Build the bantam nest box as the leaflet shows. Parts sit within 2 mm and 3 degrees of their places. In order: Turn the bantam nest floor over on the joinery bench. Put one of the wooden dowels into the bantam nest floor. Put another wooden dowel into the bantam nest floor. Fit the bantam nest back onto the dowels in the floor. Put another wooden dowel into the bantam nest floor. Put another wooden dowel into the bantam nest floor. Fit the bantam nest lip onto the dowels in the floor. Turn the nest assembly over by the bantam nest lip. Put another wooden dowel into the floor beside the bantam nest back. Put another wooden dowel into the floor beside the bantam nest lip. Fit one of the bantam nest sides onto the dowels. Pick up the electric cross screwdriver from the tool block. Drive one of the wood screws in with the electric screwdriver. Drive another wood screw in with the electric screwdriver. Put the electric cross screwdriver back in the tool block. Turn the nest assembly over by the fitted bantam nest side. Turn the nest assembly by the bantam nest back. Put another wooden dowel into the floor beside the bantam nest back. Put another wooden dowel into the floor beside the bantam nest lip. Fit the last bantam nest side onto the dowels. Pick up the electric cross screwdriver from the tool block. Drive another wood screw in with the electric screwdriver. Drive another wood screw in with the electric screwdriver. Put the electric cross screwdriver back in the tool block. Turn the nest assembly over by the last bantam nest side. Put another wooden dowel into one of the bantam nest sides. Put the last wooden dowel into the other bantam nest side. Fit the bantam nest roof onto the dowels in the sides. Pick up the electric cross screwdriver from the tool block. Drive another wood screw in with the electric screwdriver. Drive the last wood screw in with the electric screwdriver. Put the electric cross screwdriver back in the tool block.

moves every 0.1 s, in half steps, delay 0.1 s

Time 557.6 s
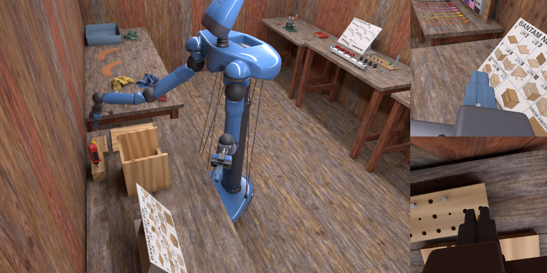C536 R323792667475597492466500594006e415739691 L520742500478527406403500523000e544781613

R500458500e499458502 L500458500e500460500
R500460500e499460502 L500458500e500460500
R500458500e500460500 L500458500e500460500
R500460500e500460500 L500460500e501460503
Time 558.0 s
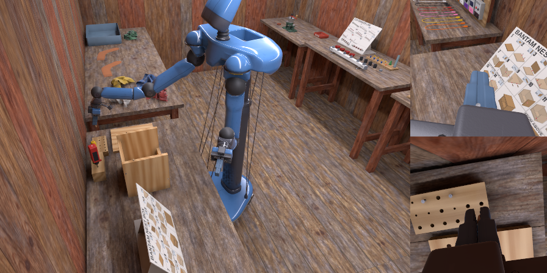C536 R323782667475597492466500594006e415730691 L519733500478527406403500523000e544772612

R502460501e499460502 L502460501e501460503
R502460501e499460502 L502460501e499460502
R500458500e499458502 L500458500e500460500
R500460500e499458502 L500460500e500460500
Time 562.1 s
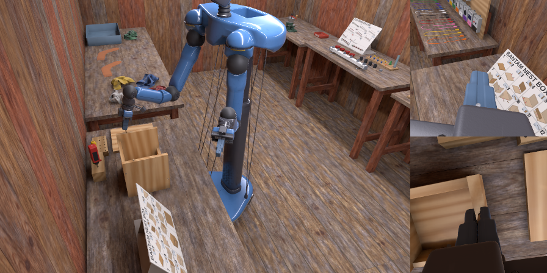C536 R389753611476597491467500594006e454727671 L520707500478527406403500523000e545744614

R502514501
R500516500
R500510500
hold
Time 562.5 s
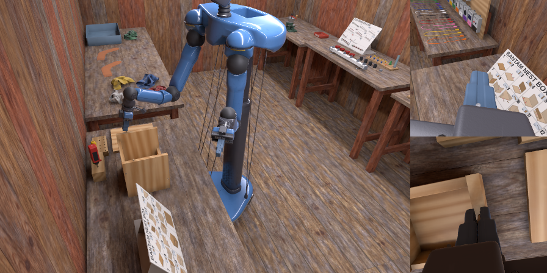C536 R389756611476597491467500594006e454728671 L520707500478527406403500523000e545744614

hold
R502510501
R500516500 L500500500
R500510500
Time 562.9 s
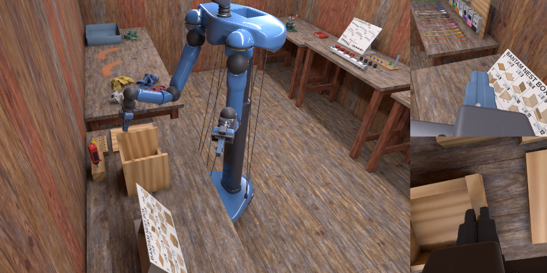C536 R390756611475597491467500594006e455728672 L520706500478527406403500523000e545743614

R500502500501500498510
R500500500501500498508
hold
hold
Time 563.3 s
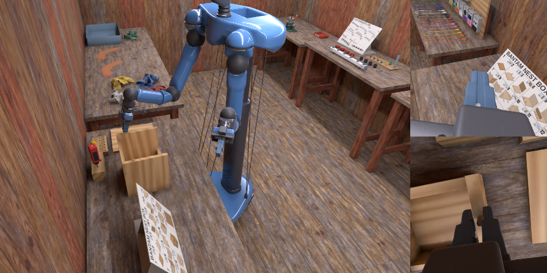C536 R389757611476597491467500594016e455728671 L519707500478527406403500523000e545744614

R502496501
R504484501
R506476502
R502482501
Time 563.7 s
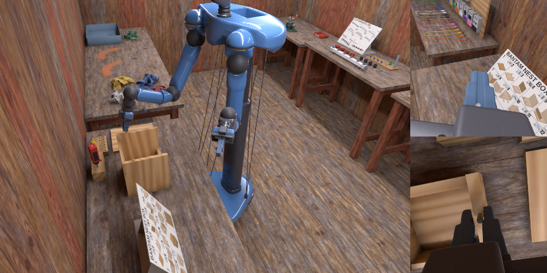C536 R390755611476597491467501594014e454728671 L520706500478527406403500523000e545744614

R500490500
hold
hold
R500500500500500500486
hold
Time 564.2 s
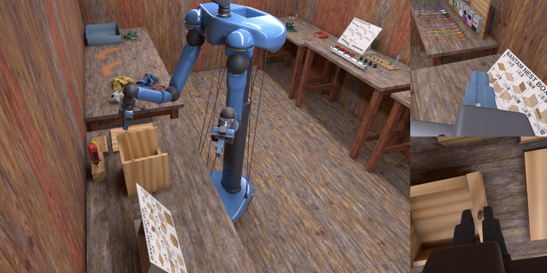C536 R390753611476597491467500594014e454727671 L520707500478527406403500523000e545744614

hold
hold
R502502501
R502512501
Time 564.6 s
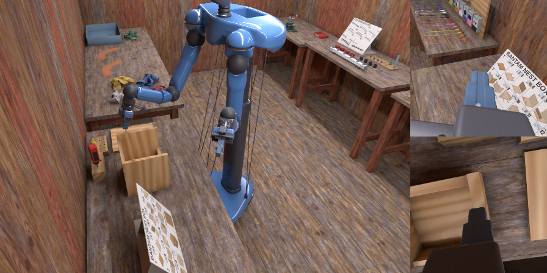C536 R390753611476597491467500594000e454727671 L520707500478527406403500523000e545744614

R500524500
R500530500
R500538500
R499546502
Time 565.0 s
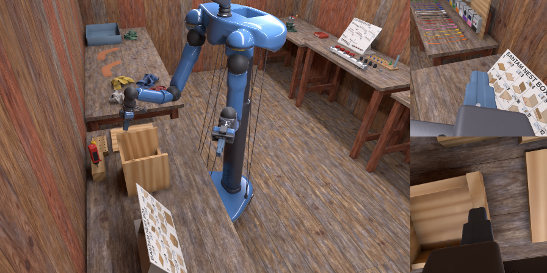C536 R390756611475596490467501594000e455728672 L520706501478527406403500523000e545743614

R499550502
R499554502
R499554502
R499552502
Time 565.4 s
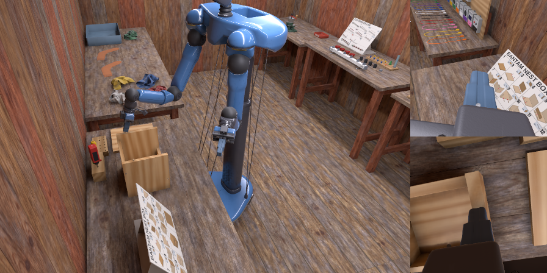C536 R390758611474596490467501594000e456729672 L521706501478526406403500523000e545743614

hold
hold
R500532500 L465508503508502503540
R500514500504500495540 L441514511516504508540
R500490500501498496540 L424518518522504510540
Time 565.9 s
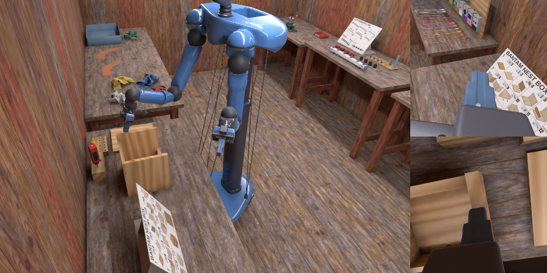C536 R390758611474596490467501594000e456729672 L517707502476530407403497524000e544744613

R497466501501498498540 L414522527525506513540
R492448506502492501540 L402524538530506517540
R487446512506482502540 L392526547535504516540
R478452520508472503540 L385526551536502517532
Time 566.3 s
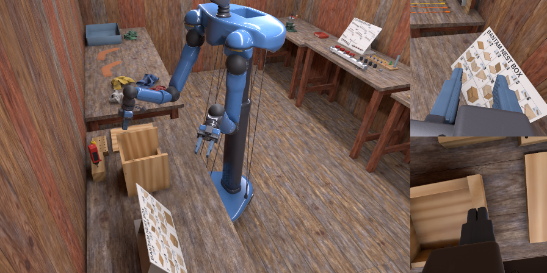C536 R389750612475597491462499592015e453726670 L496713508469545416405481525055e539743606

R466460524509464505540 L380526553537502515500
R459470526511460506540 L377528554538500513500
R459474526511458506529 L378526557538498513500
R462476525513458507500 L381524560537496511500
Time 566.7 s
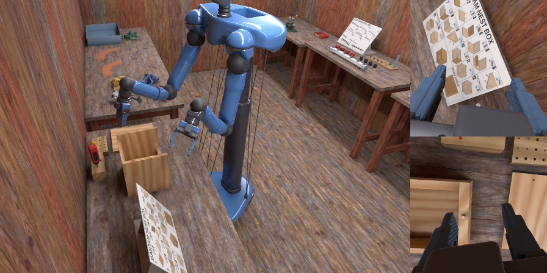C536 R382742617474596491438491578072e447724671 L469719520464563431408465516080e527740599

R464478525512458508500 L385522561537494511500
R465480526510458508500 L386520564535492508500
R463484527511458506500 L388518567536492506500
R461486527511458506500 L388516567534490506500
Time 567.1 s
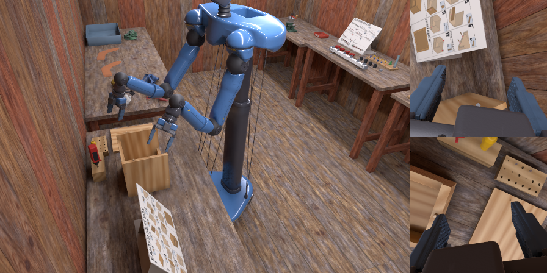C536 R374738622472596490419482556080e444722672 L447723532462576446410457502080e515736596

R461486527511458506500 L388516567532488505500
R464488525511460506500 L390514572532488505500
R464488525512460508500 L392512572533488503500
R464488525512458508500 L394512573533488503500
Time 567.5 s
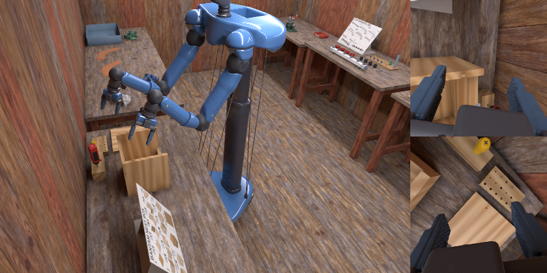C536 R365735629471595489406474522080e438719674 L418727550464587466412456480080e494725595

R464488525511458506500 L398510572531486502500
R464490525511458506500 L408508568527486501500
R464490525510458508500 L420506559523488502500
R464490525510458508500 L435504547518492502500
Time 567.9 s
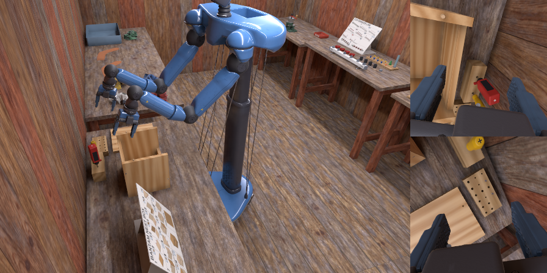C536 R356732634470595487406469488080e433716677 L397729565467593482416462462080e481714597

R465492526511460506500 L449502537516494503500
R469492523511462506500 L463502527512494502500
R472492520509466505500 L474502520509494503500
R483496511505480504500 L485500512
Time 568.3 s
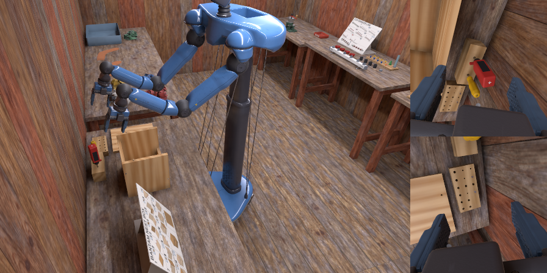C536 R348730640470594486415467458080e429713679 L386730574467594490418466453080e475708598

L495500502502500501500
hold
hold
hold
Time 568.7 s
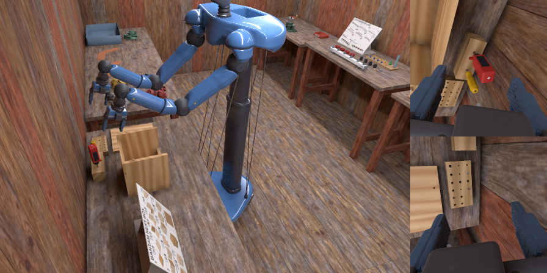C536 R347730641470594485418466453080e428713680 L385730574467594491419467452080e475707598

R500498500
B498498498
B494491492
B487482483
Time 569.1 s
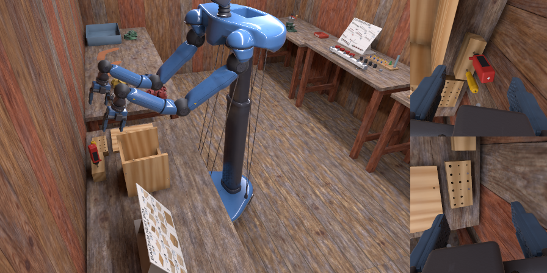C536 R347730642469594486418466454080e428713682 L384730575467594492418467452080e474708601

B480475475
B475469469
B473466466
L504494509 B473465466
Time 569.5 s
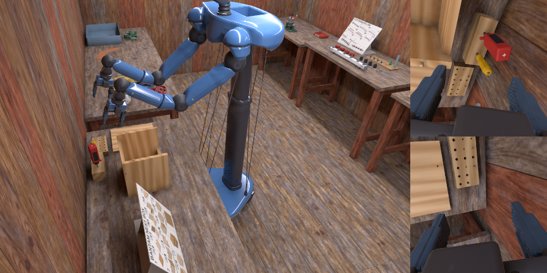C536 R347730672468594488414466461080e432713708 L379730603466594495415467459080e470708623

B475468468
B478473473
B483479479
B490487487
